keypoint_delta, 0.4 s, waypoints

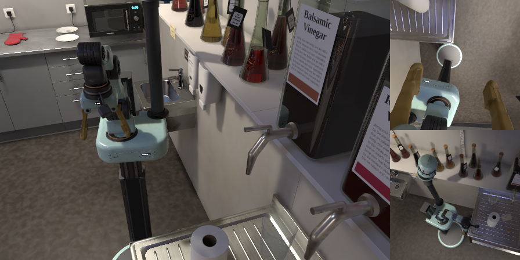R -238 497 704, 0 100 0, -99 0 -14, 100. Camera 1885, 0 57 82, 100 -1 0

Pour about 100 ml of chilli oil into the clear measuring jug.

R500483500
